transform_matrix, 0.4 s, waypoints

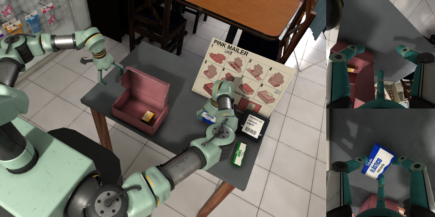R 666 -300 851, 10 5 -99, -99 4 -10, 60, tips 0 -42 147, 31 19 146, -30 19 146. L 584 212 937, 21 -8 -97, 46 89 3, 83, tips 0 50 146, 43 -25 146, -43 -25 146. Base. Camera -30 -354 1753, 56 24 -80, 48 -87 7
right matrix: -0.032 -0.994 0.104 0.666 -0.998 0.038 0.054 -0.300 -0.058 -0.102 -0.993 0.851; gripper: 0.060; thumb: 0.000 -0.042 0.147; index: 0.031 0.019 0.146; middle: -0.030 0.019 0.146
left matrix: -0.861 0.463 0.210 0.584 0.457 0.886 -0.078 0.212 -0.222 0.029 -0.975 0.937; gripper: 0.083; thumb: 0.000 0.050 0.146; index: 0.043 -0.025 0.146; middle: -0.043 -0.025 0.146
base: 0.000 0.000 0.000

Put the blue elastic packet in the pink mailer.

right matrix: -0.032 -0.994 0.103 0.666 -0.998 0.037 0.055 -0.300 -0.058 -0.101 -0.993 0.912; gripper: 0.044; thumb: 0.000 -0.031 0.144; index: 0.024 0.013 0.144; middle: -0.023 0.013 0.144
left matrix: -0.861 0.463 0.209 0.583 0.457 0.886 -0.077 0.213 -0.221 0.029 -0.975 0.937; gripper: 0.084; thumb: 0.000 0.049 0.146; index: 0.044 -0.025 0.146
